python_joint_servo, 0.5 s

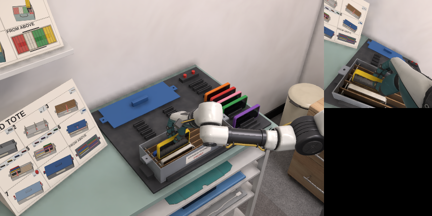R joints 34 5 65 -27 -70 67, 620 -362 141, 21 3 -98, 46 -89 8, 6, tips 15 36 123, 25 57 125, 6 58 125, -10 43 56, -20 38 54. Torso joints 435. Base. Camera 720 555 1106, -5 -74 -67, -100 7 -1
arm.servo_j([0.597, 0.094, 1.136, -0.477, -1.221, 1.173])
arm.gripper.move(0.006)
arm.move_thumb(0.015, 0.036, 0.123)
arm.move_index(0.025, 0.057, 0.125)
arm.move_middle(0.006, 0.058, 0.125)
arm.move_ring(-0.010, 0.043, 0.056)
arm.move_little(-0.020, 0.038, 0.054)
torso.move(0.435)
base.move(0.000, 0.000, 0.000)

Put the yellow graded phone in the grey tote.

arm.servo_j([0.572, 0.091, 1.029, -0.506, -1.106, 1.243])
arm.gripper.move(0.000)
arm.move_thumb(0.020, 0.076, 0.100)
arm.move_index(0.019, 0.035, 0.115)
arm.move_middle(0.005, 0.037, 0.113)
arm.move_ring(-0.010, 0.044, 0.055)
arm.move_little(-0.020, 0.039, 0.054)
